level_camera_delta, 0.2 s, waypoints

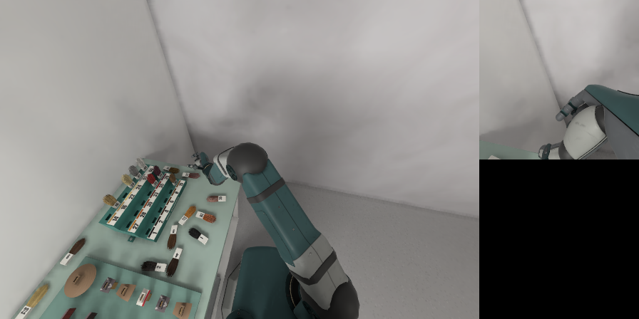R -262 669 550, -86 47 21, 20 -8 98, 29, tips 16 17 125, 15 78 126, 6 43 74. Base. Head 13 50. Camera 715, 0 77 64, 100 0 0

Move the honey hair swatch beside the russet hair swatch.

R463500491524466440542t500472499i500527498m500501500 B500500500
